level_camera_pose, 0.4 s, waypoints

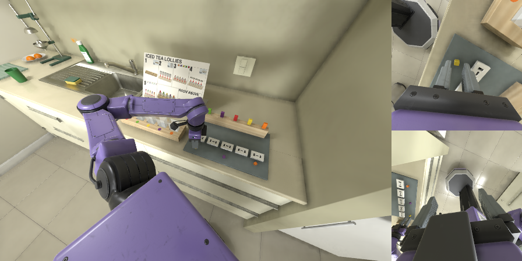R 361 248 -54, 0 100 0, 15 0 -99, 94. L 0 516 356, 0 100 0, 8 0 100, 26. Head 46 50. Camera 567, 0 77 64, 100 0 0
R590562236500600500515500401094 L500629339500600500508500600026 E500500

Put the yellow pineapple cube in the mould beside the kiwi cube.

R590562237 L500636339500600500508500600026
